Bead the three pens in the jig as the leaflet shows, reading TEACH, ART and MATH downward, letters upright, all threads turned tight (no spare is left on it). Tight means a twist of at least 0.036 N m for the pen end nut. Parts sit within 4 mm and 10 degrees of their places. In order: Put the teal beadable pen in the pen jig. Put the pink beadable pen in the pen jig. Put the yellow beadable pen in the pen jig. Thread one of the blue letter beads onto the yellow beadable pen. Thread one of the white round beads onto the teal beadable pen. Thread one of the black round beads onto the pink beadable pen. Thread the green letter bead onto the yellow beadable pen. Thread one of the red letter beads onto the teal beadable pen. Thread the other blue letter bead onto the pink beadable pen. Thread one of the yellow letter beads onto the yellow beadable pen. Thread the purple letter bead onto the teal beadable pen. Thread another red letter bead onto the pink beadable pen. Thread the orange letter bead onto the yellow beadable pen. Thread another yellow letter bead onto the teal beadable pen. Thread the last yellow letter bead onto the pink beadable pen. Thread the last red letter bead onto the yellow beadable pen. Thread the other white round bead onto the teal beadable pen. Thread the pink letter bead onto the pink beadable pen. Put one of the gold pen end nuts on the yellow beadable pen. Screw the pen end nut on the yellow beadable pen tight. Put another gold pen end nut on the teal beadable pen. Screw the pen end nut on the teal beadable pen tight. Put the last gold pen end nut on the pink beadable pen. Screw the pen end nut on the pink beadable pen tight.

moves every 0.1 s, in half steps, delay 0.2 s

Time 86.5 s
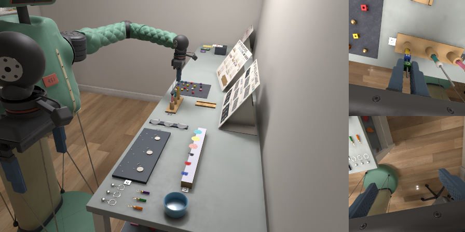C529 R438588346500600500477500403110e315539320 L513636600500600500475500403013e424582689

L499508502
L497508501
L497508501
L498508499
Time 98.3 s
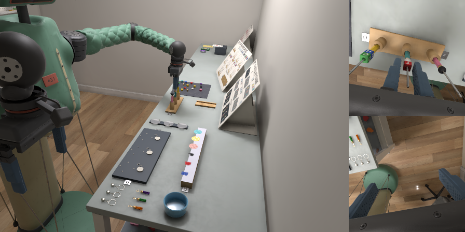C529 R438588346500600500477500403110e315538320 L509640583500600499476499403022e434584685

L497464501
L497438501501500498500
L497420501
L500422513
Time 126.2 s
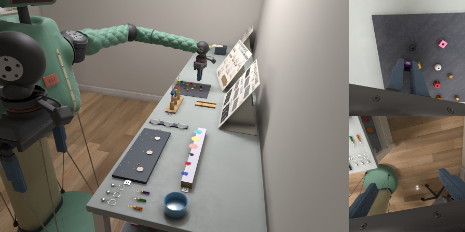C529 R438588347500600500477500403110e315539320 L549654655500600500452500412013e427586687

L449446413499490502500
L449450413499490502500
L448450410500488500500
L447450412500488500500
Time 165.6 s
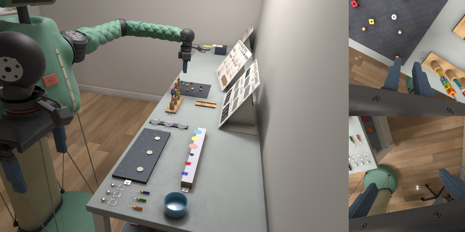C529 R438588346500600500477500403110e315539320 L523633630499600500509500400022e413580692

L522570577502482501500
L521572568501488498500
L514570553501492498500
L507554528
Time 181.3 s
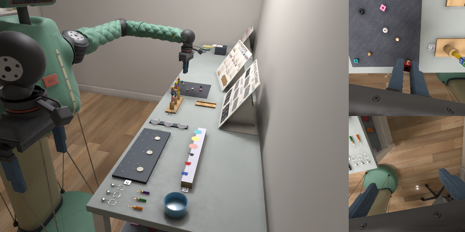C529 R438588346500600500477500403110e315539320 L522630624500600501458501409013e416581691

L465454416498480499500e539508486
L468464426498488499500e540506488
Re507496498 L476476441500494500500e536506487
L485500463
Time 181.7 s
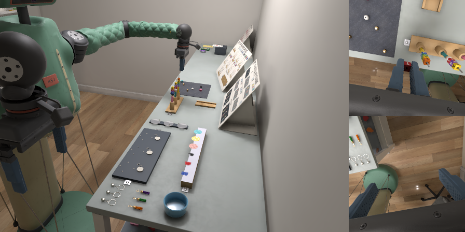C529 R439588346500600500477500403110e315538320 L516620606500600500474501404013e423582689

L493514485
L495516496
hold
hold
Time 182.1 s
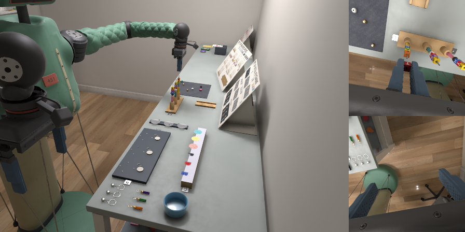C529 R439588346500600500477500403110e315538320 L513621599500600501475501403013e425583688

hold
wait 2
L499498502
hold
hold
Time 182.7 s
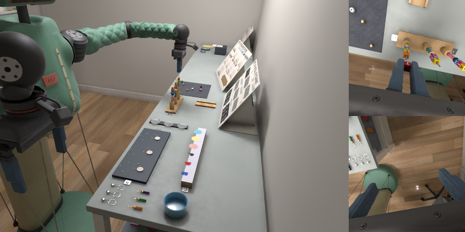C529 R438588346500600500477500403110e315538320 L513622599500600501475501403013e425583688

L497498501
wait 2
L497500501
L497504501
L500506500497498501500
L500506500
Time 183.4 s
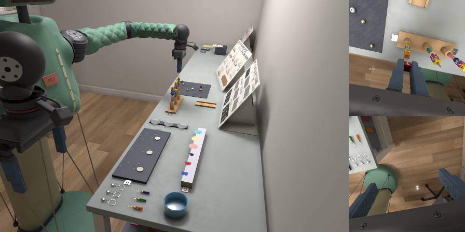C529 R438588346500600500477500403110e315538320 L513622600500600501475501403013e425583688

L499508502
L497508501
L498508499
L498508499
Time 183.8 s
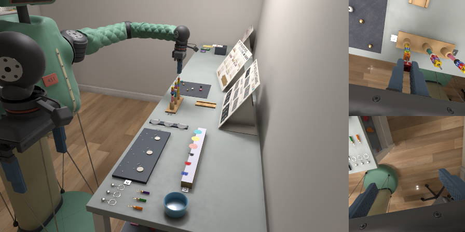C529 R438588346500600500477500403110e315538320 L513624600499600500476499403013e425583689

L497508501
L497506501
L498506499
L498508499
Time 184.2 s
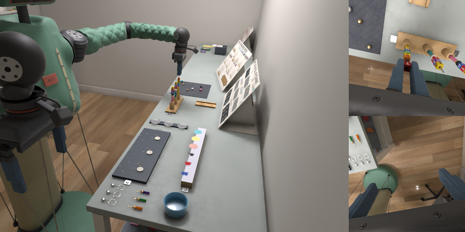C529 R438588346500600500477500403110e315538320 L513626600499600500476499403013e424583689

L496508501
L496508501
L497508501
L497508501
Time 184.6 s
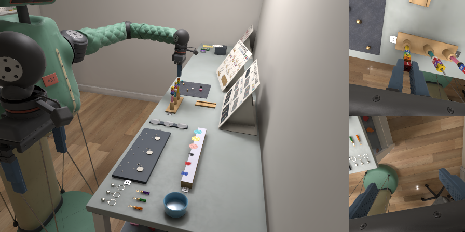C529 R438588346500600500477500403110e315538320 L513628600499600500476499403013e424583689

L497506501
hold
L498498499
hold
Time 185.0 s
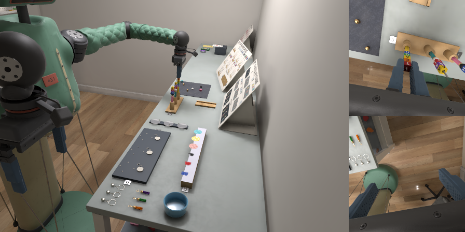C529 R438588346500600500477500403110e315538320 L513631600499600499476499403013e424583689

hold
L497498501
L497498501500500500510
L497498501500500500509
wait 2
L498486499
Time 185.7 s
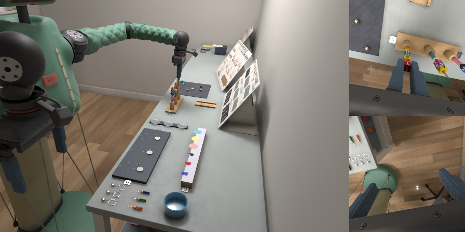C529 R438588346500600500477500403110e315538320 L513631600499600500476499403016e424583689

L498466499
L503458510501500498500
L512466525
L526484547
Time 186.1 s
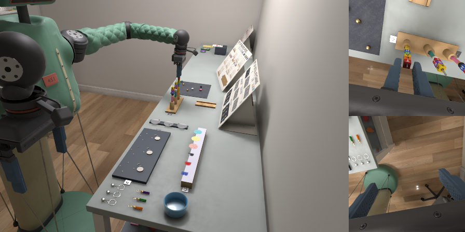C529 R438588346500600500477500403110e315538320 L513628600499600500476499403022e424583689

L540508569
L548528582
L547542584
L548550582
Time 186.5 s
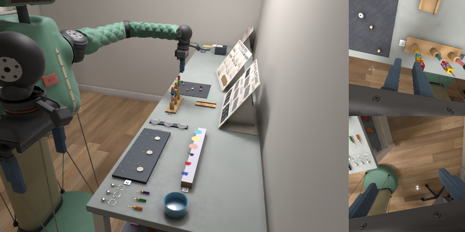C529 R438588346500600500477500403110e315538320 L520625611500600500476500403022e421582690

L546554577
L542560574
L540568569
L534576560
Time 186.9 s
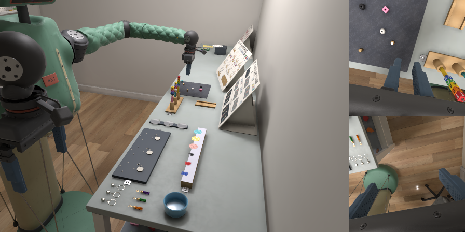C529 R438588346500600500477500403110e315538320 L530635627500600500476499403022e420582690

L526580547
L519574530
L508558513
L501534504
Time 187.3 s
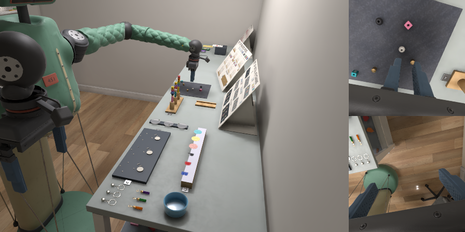C529 R439588346500600500477500403110e315538320 L538654641500600500476499403022e423585689

hold
hold
L497494497
hold
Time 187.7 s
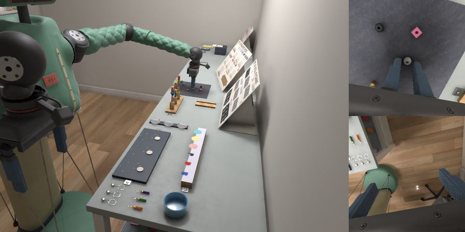C529 R439588347500600500477500403110e315538320 L539661642500600500476500403022e423586689

hold
hold
hold
hold
L499508497
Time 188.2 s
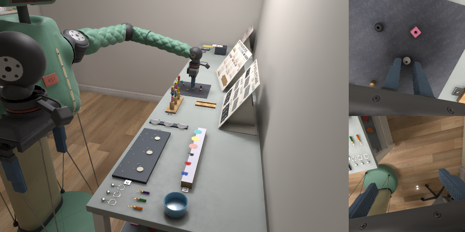C529 R439588346500600500477500403110e315538320 L539661642500600500476500403022e423586689

L498520499
L498522499
L498518499
L498510499
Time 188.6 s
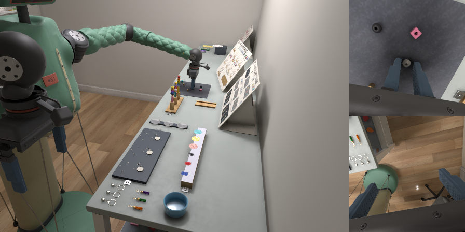C529 R438588346500600500477500403110e315538320 L539665642500600500476500403022e424587689

hold
hold
L496496499503502499488
hold
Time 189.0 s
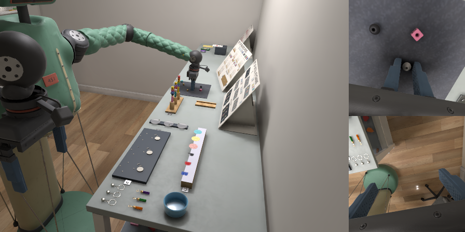C529 R438588346500600500477500403110e315538320 L539666642500600500476500403022e424587689

L498496499500500500500
hold
L498486499
L497464497500500500496
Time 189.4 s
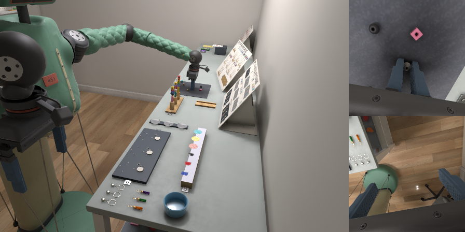C529 R438588346500600500477500403110e315538320 L539666642500600500475500403014e424587689

L491440484500500500504
L479422461
L469416443
L462418432
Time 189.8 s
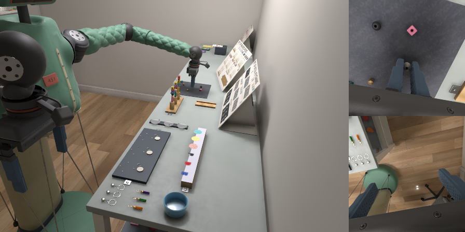C529 R438588347500600500477500403110e315538320 L537655638500600500475500403014e422585689

L460424425
L459428423
L458430418
L456434417
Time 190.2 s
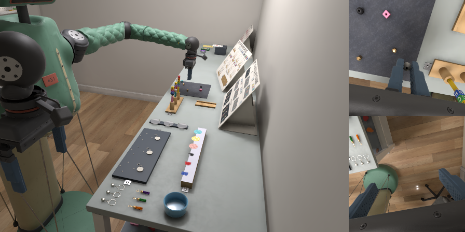C529 R438588346500600500477500403110e315538320 L529639622501600501475501403014e422583690

Re509500499 L454438417e529502489
L453438416
L450436405
L450444405
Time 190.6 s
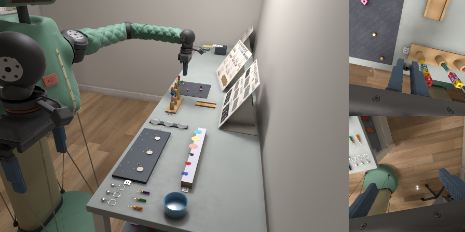C529 R438588346500600500477500403110e315538320 L520626605500600500475500403014e426584688

L455462415
L461480428
L470500445
L483522475
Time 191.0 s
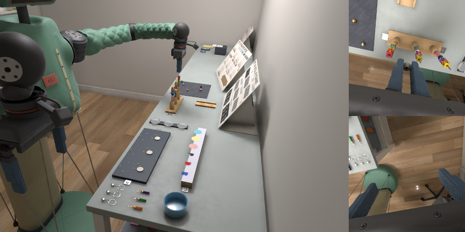C529 R438588346500600500477500403110e315538320 L510617586500600501475501403014e435585684

L492526493
L497514501
hold
hold
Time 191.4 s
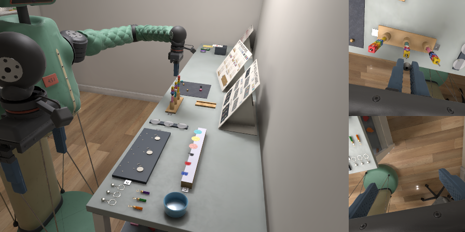C529 R438588346500600500477500403110e315538320 L508622582500600500475500403014e436587684

hold
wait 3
L497498503
hold
hold
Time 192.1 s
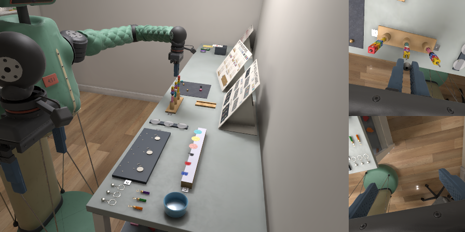C529 R438588346500600500477500403110e315538320 L508622582500600500475500403014e436587684

hold
L500500500
L500504500
L502508501
L502508501
L500508500
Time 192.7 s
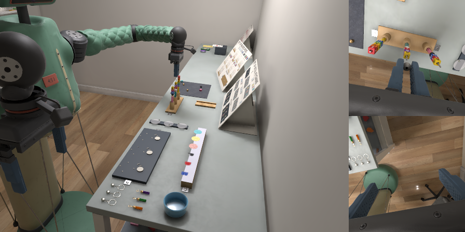C529 R438588346500600500477500403110e315538320 L509623582500600500475500403014e436587684

L497508501
L497508501
L497506501
L498506499
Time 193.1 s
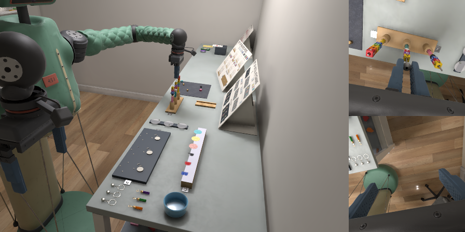C529 R438588346500600500477500403110e315538320 L509625582500600501475501403014e436587684

L500508500
L499508502
L497508501
L497508501
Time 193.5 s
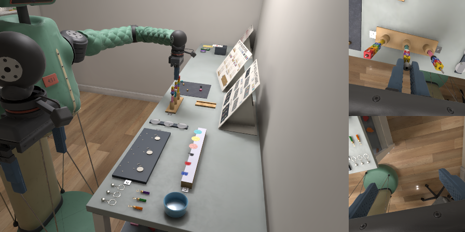C529 R438588346500600500477500403110e315538320 L509627582500600500475500403014e436588684

L497508501
L497508501
L497508501
L497506501
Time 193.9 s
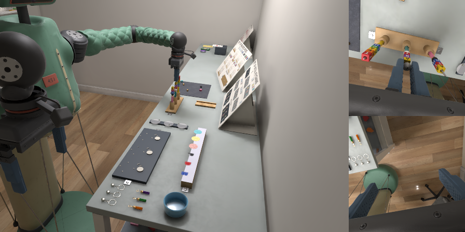C529 R438588346500600500477500403110e315538320 L509629582500600500475500403014e435588684

hold
hold
hold
L497498501500500500510
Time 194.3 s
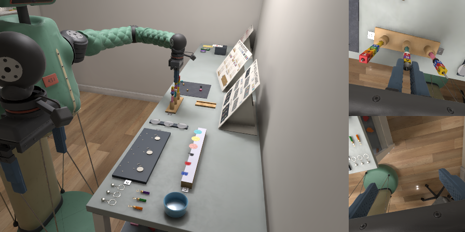C529 R438588346500600500477500403110e315538320 L509631582500600500475500403014e435588684

L497498501500500500508
hold
hold
L499494502
L499478502
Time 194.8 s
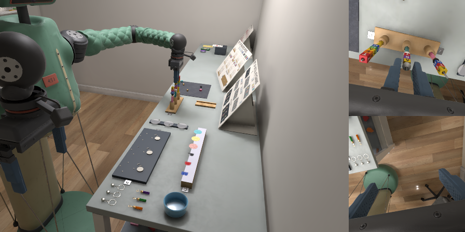C529 R438588346500600500477500403110e315538320 L509631582500600501475500403022e435588684

L499462502498500499500
L506462513498502499500
L516470527
L533490545500506500500
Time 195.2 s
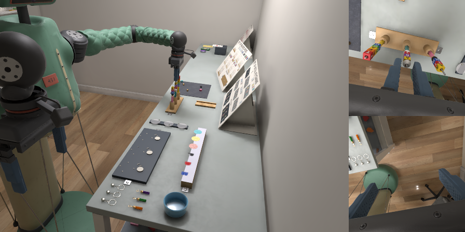C529 R438588346500600500477500403110e315538320 L509627583500600500475500403022e435587684

L548510563500512500500
L553526573500516500500
L556536576500520500500
L554540571500524500500
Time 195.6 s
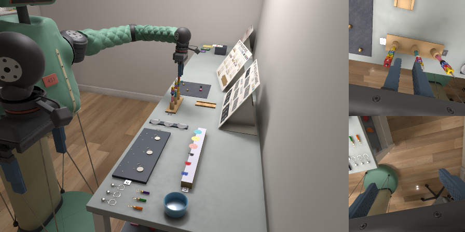C529 R438588346500600500477500403110e315538320 L516624592500600500471500404022e433586685

L554542571501528498500
L552542571501530498500e502502501
L552544571501530498500e508504496
L554546571501528498500e513510494
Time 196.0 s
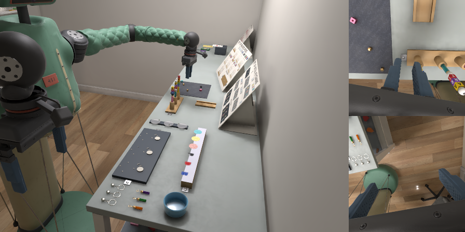C529 R438588346500600500477500403110e315538320 L530635609499600499451499413022e430587686

L553548569501526498500e518514491
L550550565501524498500e520510492
L550552565501522498500e523514489
L546550558501514498500
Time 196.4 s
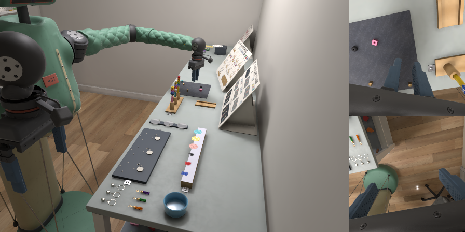C529 R438588346500600500477500403110e315538320 L542646625500600499434499425022e432588686

L538552549501508498500
L523546531501504498500
L508534513
L499518502
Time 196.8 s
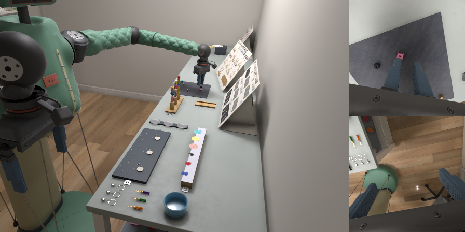C529 R439588346500600500477500403110e315538320 L552657637500600499427499432022e435591684

hold
hold
hold
hold
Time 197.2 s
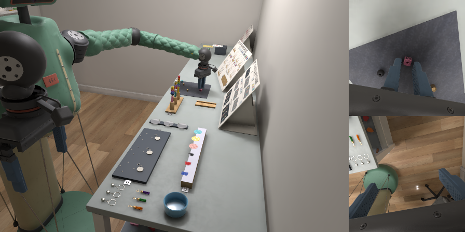C529 R438588346500600500477500403110e315538320 L552661638500600499427500432022e435592684

hold
L499496497
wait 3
L496506499500504500500
L496516499502506501500
L496520499
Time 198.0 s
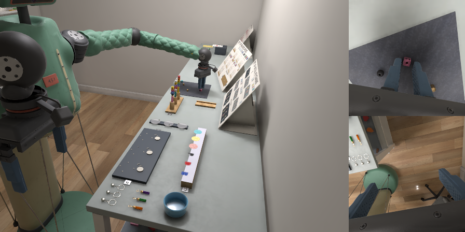C529 R438588346500600500477500403110e315538320 L553661638500600499427500432022e435592684

L498518499
L497510501
hold
hold
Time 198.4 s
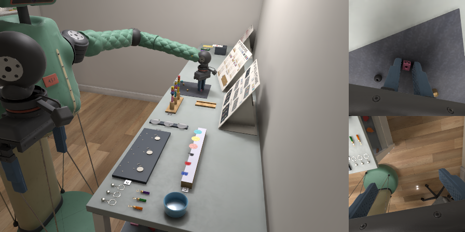C529 R439588346500600500477500403110e315538320 L552666638500600500425500434022e436593683

L499494497500500500488
hold
L498496499
hold
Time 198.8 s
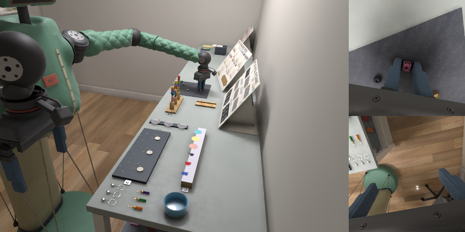C529 R438588346500600500477500403110e315538320 L552666637500600500425500434014e436593683

L498494499
L496478499500500500497
L494460494500500500505
L479450474500498500500
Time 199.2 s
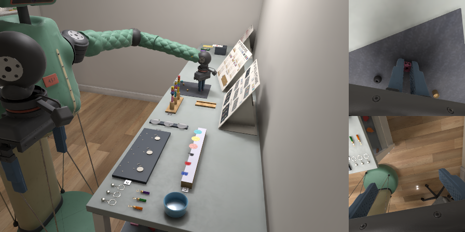C529 R439588346500600500477500403110e315538320 L552666637500600500425500434013e436593683

L466446450500496500500
L456444436500492500500
L452442429500486500500
L449444428500482500500
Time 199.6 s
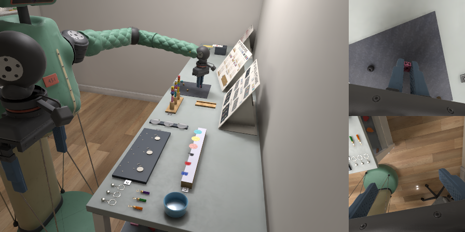C529 R438588346500600500477500403110e315538320 L546654628500600500428500431013e433590685

L447446425499480502500
L447448425497478501500
L448450423497476501500
L448450423500474500500
